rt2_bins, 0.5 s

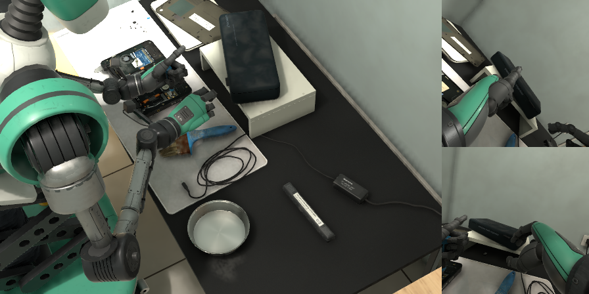R 533 52 146, 57 48 -67, 79 -7 61, 32, tips 15 23 125, 24 70 125, 6 70 125, -10 40 66, -21 39 59. L 557 161 129, 62 -78 2, -78 -62 -3, 0, tips 67 -94 80, 23 -42 60, 6 -41 60, -12 -35 47, -29 -43 56. Camera 126 -988 1412, 24 56 -79, 88 -47 -6

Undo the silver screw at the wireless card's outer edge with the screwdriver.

0 128 128 128 128 128 128 171 128 128 128 128 128 128 128 128 128 128 128 128 128 128 128 140 141 126 129 130 195 255 128 128 128 128 128 128 128 128 128 128 128 128 128 128 128
